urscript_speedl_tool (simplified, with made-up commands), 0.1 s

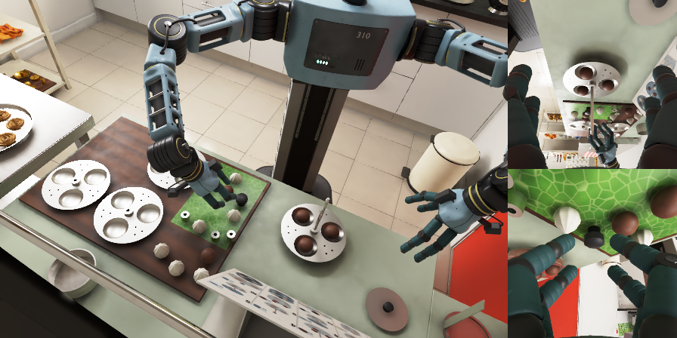R -18 686 502, 51 84 20, -37 0 93, 32, tips 19 -24 131, 19 24 131, -19 24 131, -19 -24 132. L 403 586 363, -35 92 14, -37 0 -93, 112, tips 19 66 131, 19 -66 131, -19 -66 131, -19 66 131. Base. Camera 776, 7 76 65, 100 -9 0

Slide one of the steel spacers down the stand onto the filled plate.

right: speedl(in_tool([0.220, -0.034, -0.158, 0.91, -0.42, 1.04]), a=5)
right: rq_move(181)
right: set_thumb([0.000, 0.000, 0.000])
right: set_index([0.000, 0.000, 0.000])
right: set_middle([0.000, 0.000, 0.000])
right: set_ring([0.000, 0.000, 0.000])
left: speedl(in_tool([0.000, 0.000, 0.000, 0.00, 0.00, 0.00]), a=5)
left: rq_move(0)
left: set_thumb([0.000, 0.000, 0.000])
left: set_index([0.000, 0.000, 0.000])
left: set_middle([0.000, 0.000, 0.000])
left: set_ring([0.000, 0.000, 0.000])
set_base([0.000, 0.000, 0.00])
